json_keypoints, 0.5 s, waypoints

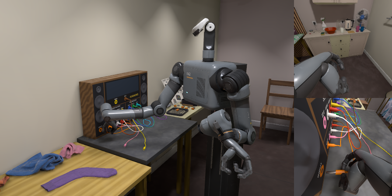R 519 -502 44, 41 -27 -87, -91 -15 -38, 0, tips 16 33 108, 25 56 109, 6 45 64, -14 43 56. L 316 497 212, 50 23 -84, 60 -79 13, 11, tips 18 -27 108, 26 -65 109, 6 -44 75, -13 -40 67. Base. Camera 916 1051 702, -41 -88 -25, -91 42 -1
{"right": {"points": [469.7, -469.3, 148.8, 528.4, -500.7, 48.4, 509.7, -503.8, 40.5], "thumb": [16.1, 33.4, 107.6], "index": [24.8, 56.1, 109.2], "middle": [5.6, 44.7, 63.5], "ring": [-13.5, 42.6, 56.3]}, "left": {"points": [256.1, 468.9, 312.5, 324.8, 484.9, 214.2, 306.6, 509.1, 210.1], "thumb": [17.7, -27.5, 107.6], "index": [25.6, -64.8, 108.7], "middle": [5.6, -44.2, 75.5], "ring": [-13.1, -40.2, 66.9]}, "base": [0.0, 0.0, 0.000]}

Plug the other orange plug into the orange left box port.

{"right": {"points": [477.1, -476.1, 144.2, 536.0, -514.6, 46.5, 517.7, -516.9, 38.4], "thumb": [18.2, 39.3, 105.1], "index": [24.7, 50.1, 106.1], "middle": [5.6, 44.2, 63.8], "ring": [-13.4, 42.4, 56.4]}, "left": {"points": [256.1, 469.0, 312.7, 324.7, 485.1, 214.4, 306.5, 509.1, 210.4], "thumb": [17.7, -27.6, 108.0], "index": [25.7, -64.8, 108.7], "middle": [5.6, -44.2, 75.4], "ring": [-13.2, -40.3, 67.4]}}
